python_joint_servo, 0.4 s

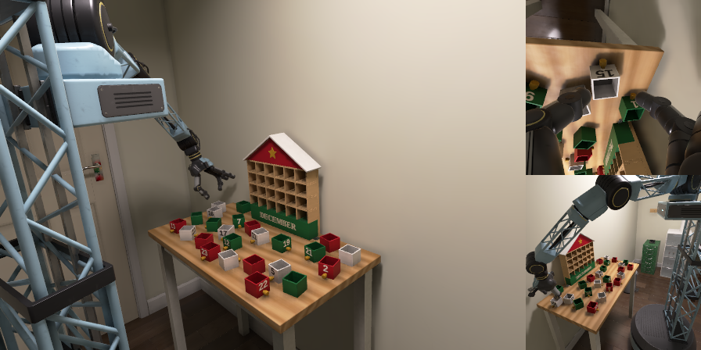R joints -48 92 -31 49 16 45 47, 799 406 105, 19 -29 -94, 96 -15 24, 60, tips 0 -43 176, 30 123 158, 0 41 178, -30 125 157. Torso joints 850. Camera -294 -697 562, 78 57 -25, 57 -82 -7
arm.servo_j([-0.840, 1.610, -0.538, 0.858, 0.276, 0.785, 0.813])
arm.gripper.move(0.060)
arm.move_thumb(0.000, -0.043, 0.176)
arm.move_index(0.030, 0.123, 0.158)
arm.move_middle(0.000, 0.041, 0.178)
arm.move_ring(-0.030, 0.125, 0.157)
torso.move(0.850)

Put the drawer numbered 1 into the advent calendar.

arm.servo_j([-0.838, 1.617, -0.537, 0.853, 0.276, 0.785, 0.817])
arm.move_thumb(0.000, -0.042, 0.176)
arm.move_index(0.030, 0.125, 0.157)
arm.move_ring(-0.030, 0.124, 0.157)
